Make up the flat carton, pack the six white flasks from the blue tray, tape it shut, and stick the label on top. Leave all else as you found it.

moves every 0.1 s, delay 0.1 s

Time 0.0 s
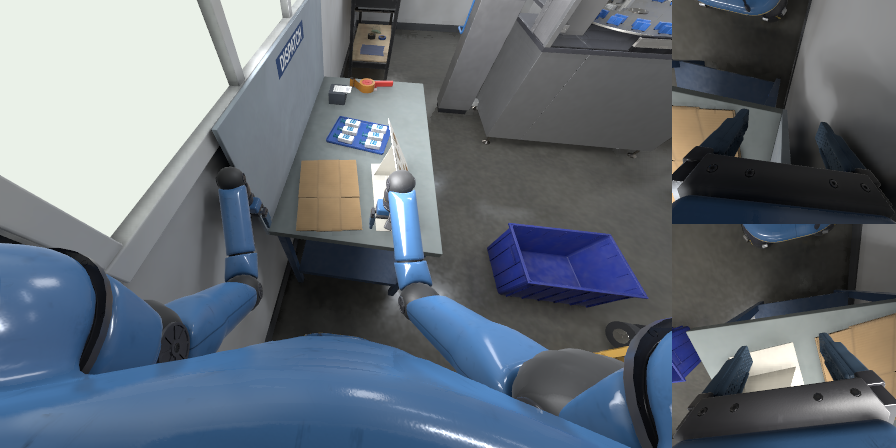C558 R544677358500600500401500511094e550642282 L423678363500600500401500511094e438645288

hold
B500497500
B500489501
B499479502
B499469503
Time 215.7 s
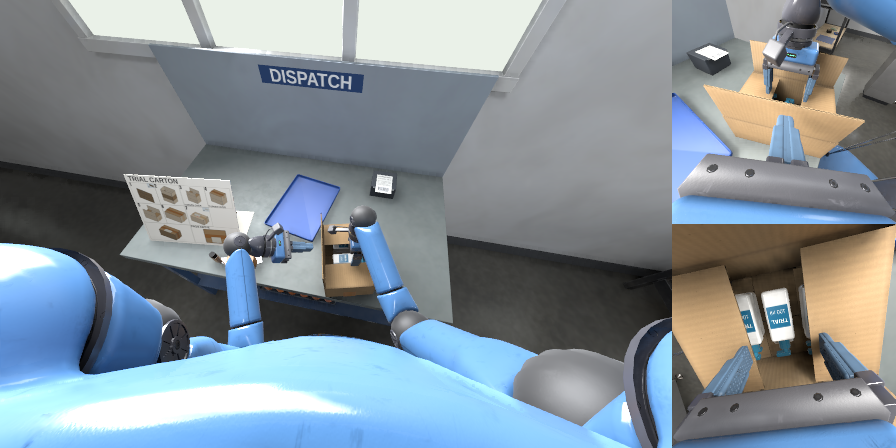C558 R515696342494600500494499600093e544649267 L477675336585548522525501403000e447653246

L500500500
hold
hold
hold
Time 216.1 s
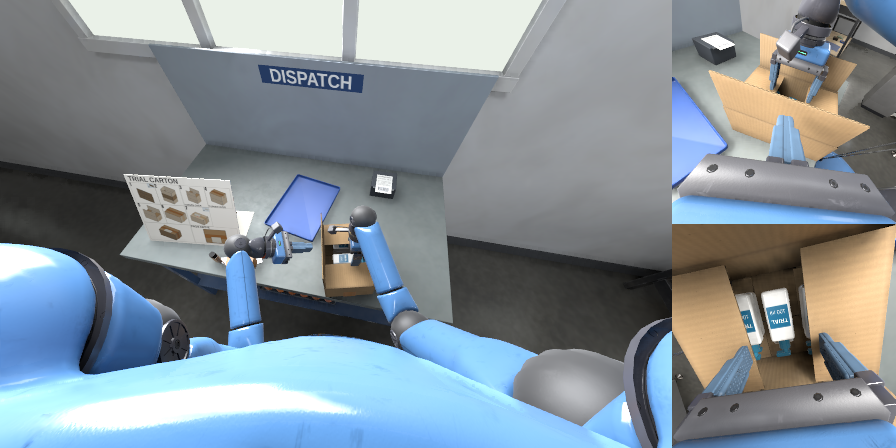C558 R515696342494600500494499600093e544649267 L477675336584549524527500404000e448653245

hold
L499499499
hold
L500500500
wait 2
L510499501
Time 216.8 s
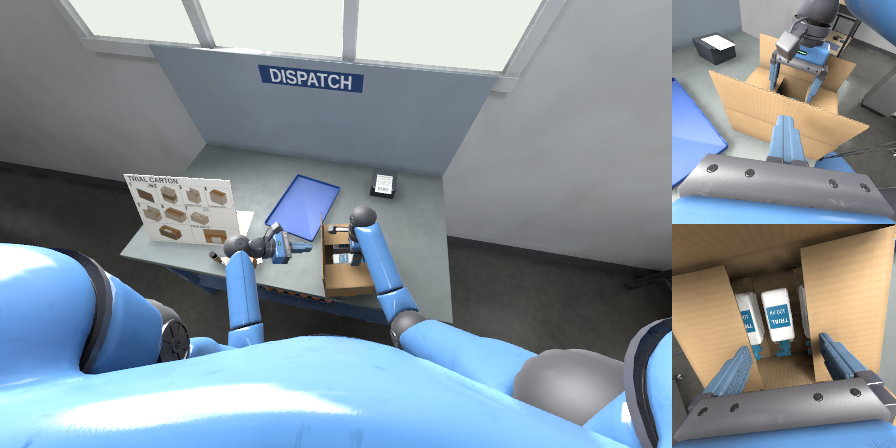C558 R515696342494600500494499600093e544649267 L477675336584549524527500404000e448653245

L521499501500501500500
L524500501
L522501501
L522503501
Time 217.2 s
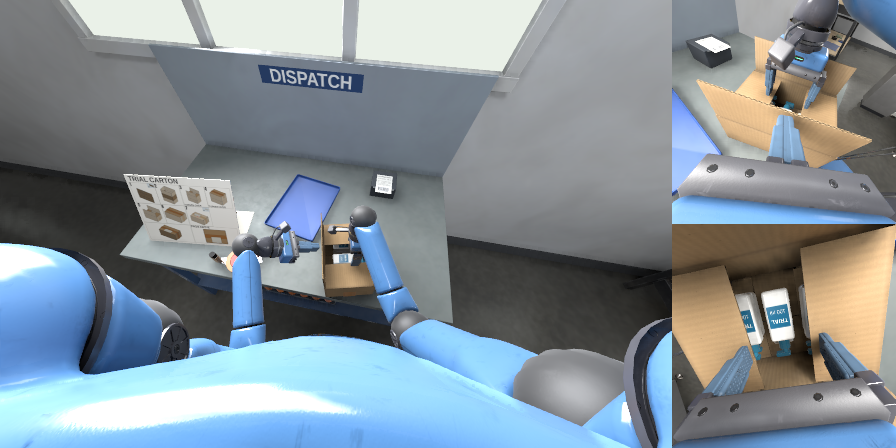C558 R515696342494600500494499600093e544649267 L484675337584549523526500403000e447653245

L522505501
L522509501
L523513501
L521519501500500500500
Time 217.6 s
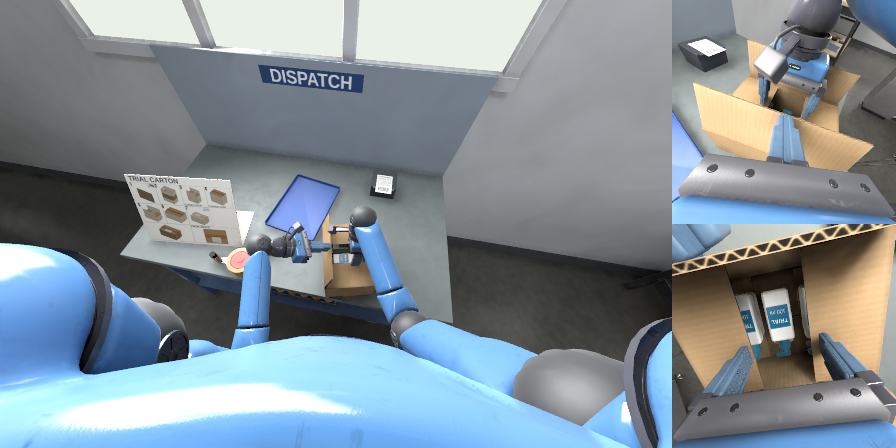C558 R515696342494600500494499600093e544649267 L493677337584548523526500404000e447653244

R501498499499500501460 L517521501
R505480501498499503460 L509516500
R509462504499499507460
R507457510501501518500 L500504499
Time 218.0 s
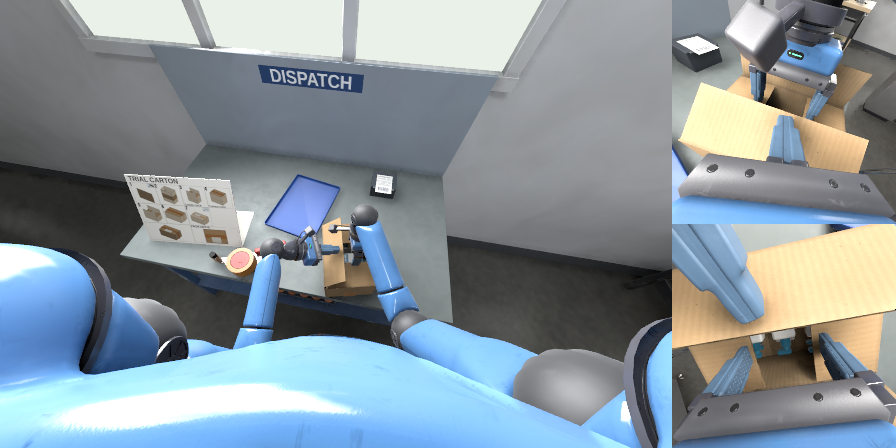C558 R515692342492600499494500600093e544648268 L500683338585547523526500404000e446653245

R505459512503503529500
R511458510504506532460
R519458506504508530460
R532466503502508525460
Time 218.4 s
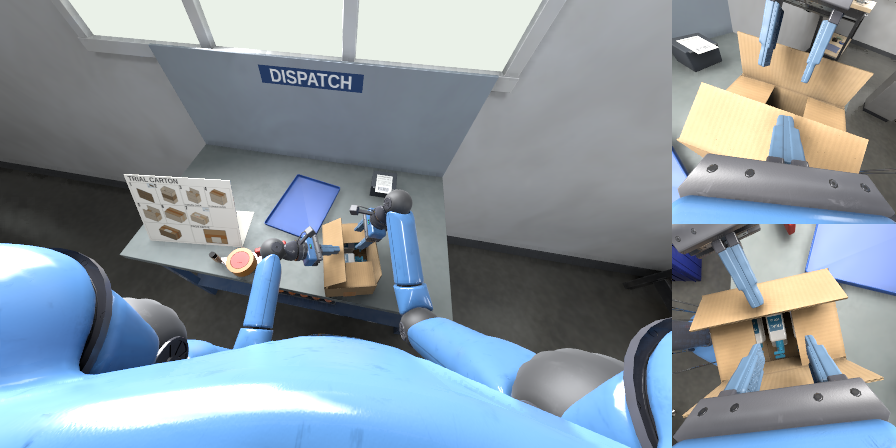C558 R519674346457590504499495600053e551649269 L500683338585548523526500404000e446653244

R542478501500507521460
R545494497500508520469
R540509492501511520500
R523525485501515521500
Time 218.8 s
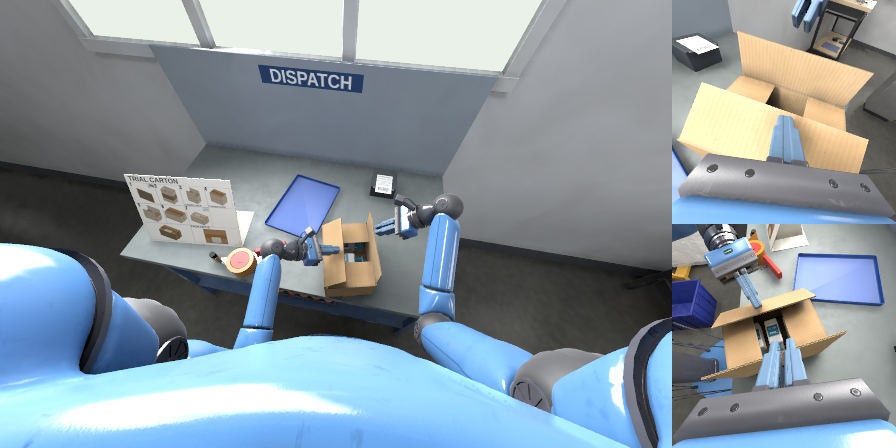C558 R536664346430570513513495599002e559650265 L500683338585548523526500404000e446653244

R504533482501518520500
R489523487501512513500
R481508495500505504500
R478501500
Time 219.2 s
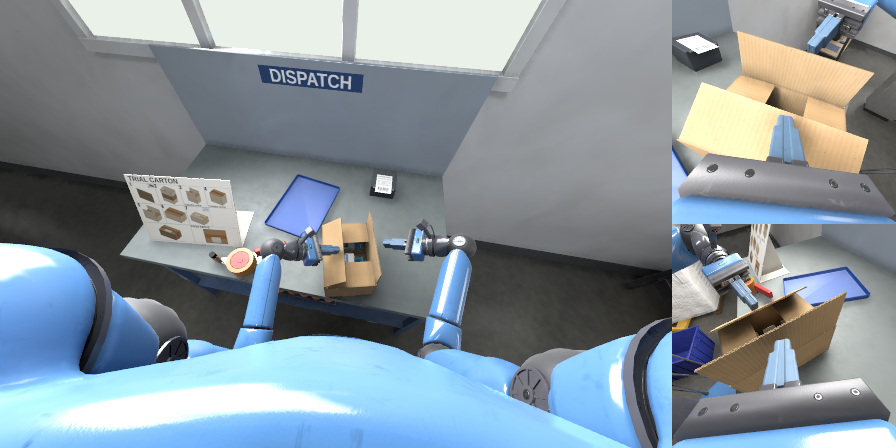C558 R539675340418548531535500594000e557653248 L500683338585548524527500404000e446653245

R479502500
R480504499
R479506499
R478510499
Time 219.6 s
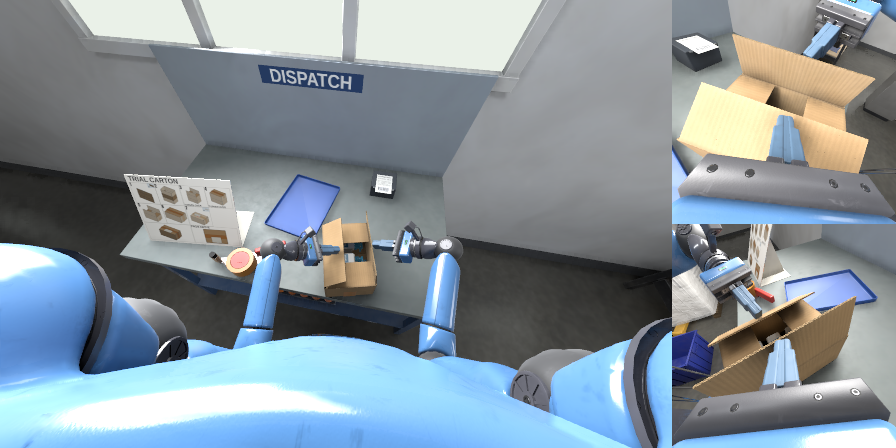C558 R530675339419549532536500593000e555653245 L500683338585548523526500404000e446653244

R478514499
R480518499
R483522499 L501504500
R486526499 L504513500
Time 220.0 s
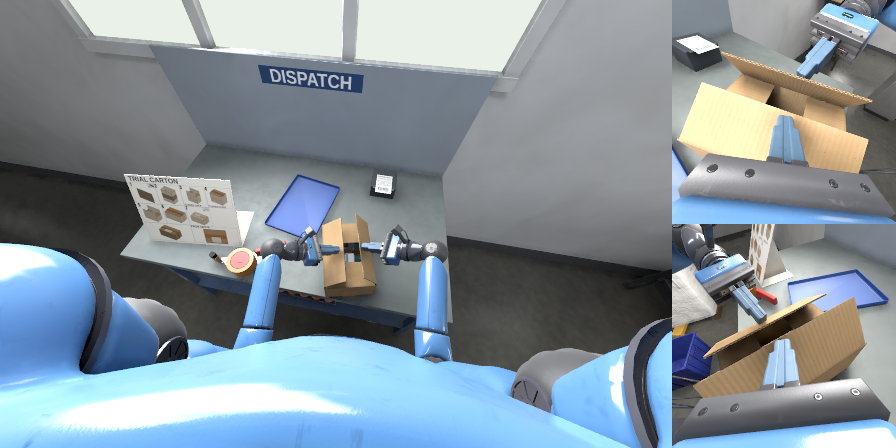C558 R521680339418548532536500593000e554653242 L500683338585548524527500404000e446653245

R489527499 L507521500
R494525499 L506523500
R498518500 L502517500
R507497500 L494498500
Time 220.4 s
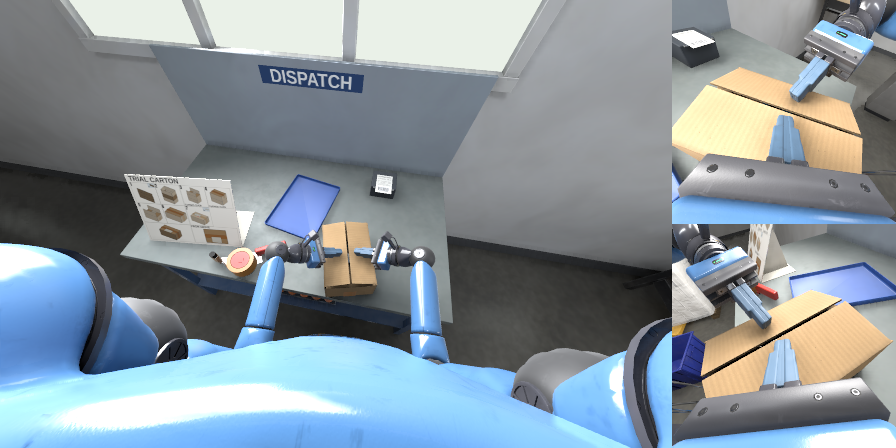C558 R516689339418548532536500593000e554653241 L503689338585548523526500404000e446653245

R515477500 L486478500
R519469501 L481469499
R522469502 L479469499
R528471502 L473471499
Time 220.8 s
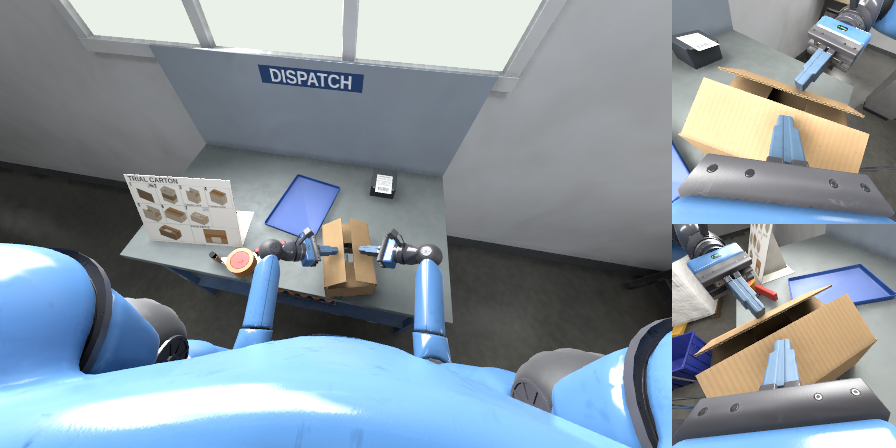C558 R521682339418549531536500593000e554653242 L498682337585548523526500404000e446653244

R535477502 L468477499502502501540
R542489503 L470491502510511505540
R547501505 L475504505519521509540
R549515505 L477511507523526510540
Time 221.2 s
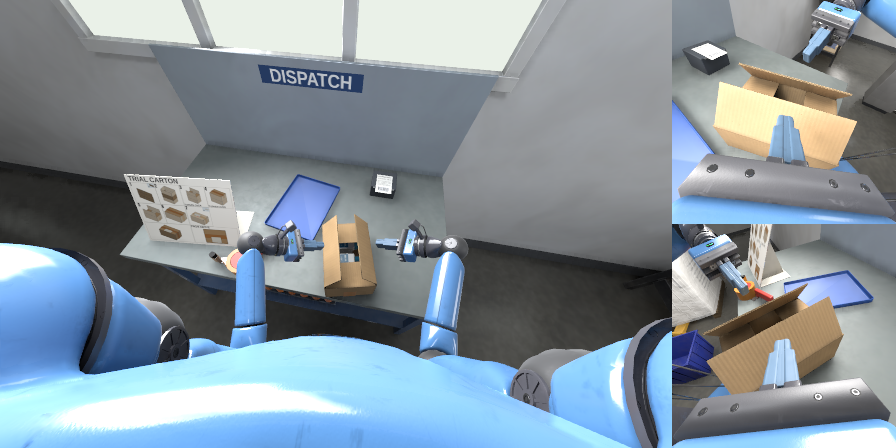C558 R536673340419549532536500593000e556653247 L485674338584550521520507402000e447653247

R545522505 L477512507524527509540
R527516503 L476513507524526509540
R509506500 L476514507524526509534
L476514506524527509500
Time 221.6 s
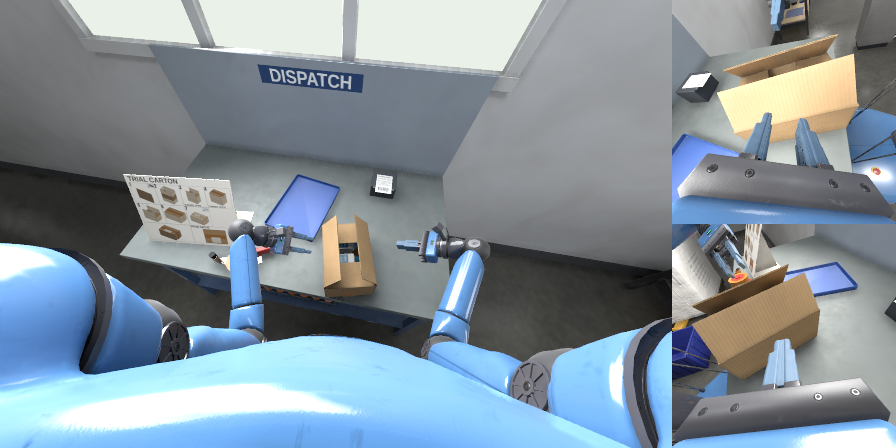C558 R553679341418548531536500593000e561652253 L475679340582557507478542412042e444653258

L475514506525527508500
L476514507524527508500
L477514508524526509500
L477513509524526509500
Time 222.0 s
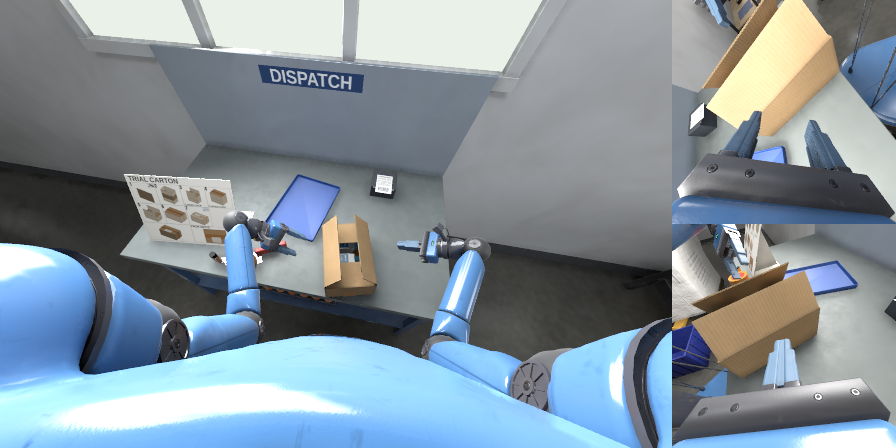C558 R554680341419549531536500593000e562652254 L464685343575566497442564449062e442652268

L476511508524527510500
L476509508524527510500
L476509509524526509500
L475510509524527509500
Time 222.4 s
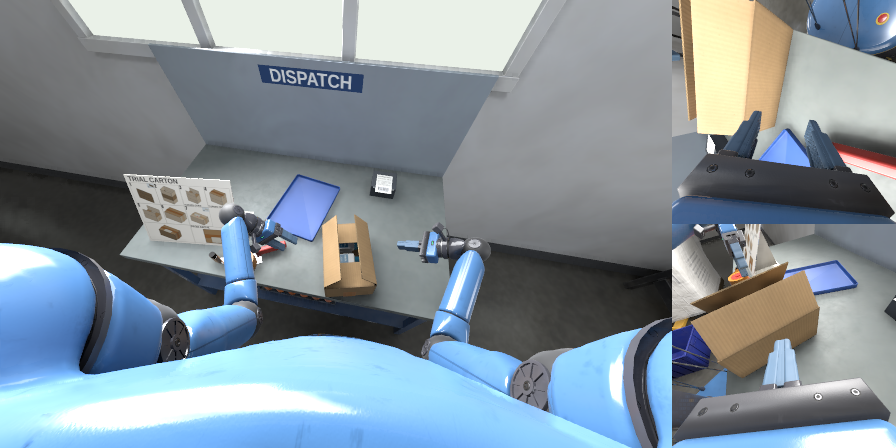C558 R554680341419549531536500593000e562652253 L454690347563577495423563501062e439650273

L475510510523527509500
L475512511523527509500
L475516510523528509500
L475520509523528509500
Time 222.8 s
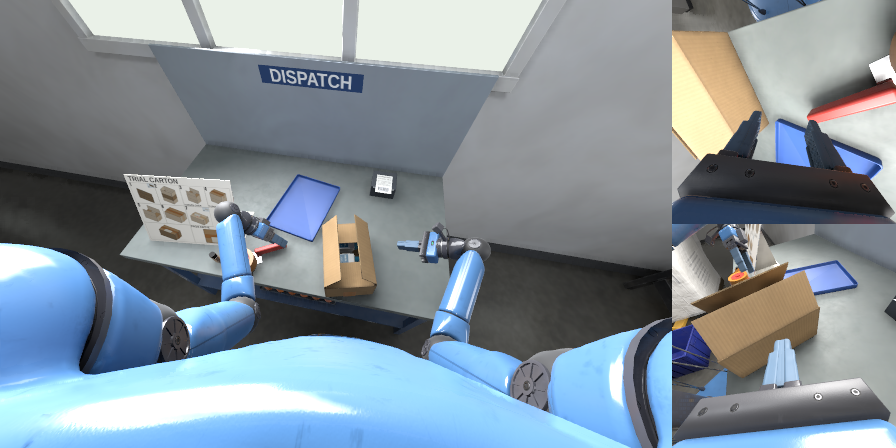C558 R554680341419549531536500593000e562652254 L443695352552586501427544553062e438650276

L476523508522528508500
L477527506521529508500
L478528505520527509500
L486518502513516506500
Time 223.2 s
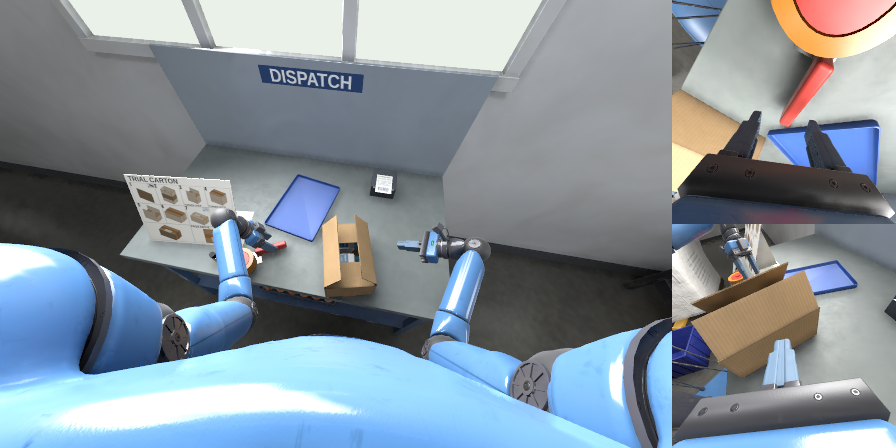C558 R554680341419549531536500593000e562652254 L432706355543590509455512589062e436649276

L496506500504505502500
hold
L501499500500500500500
hold
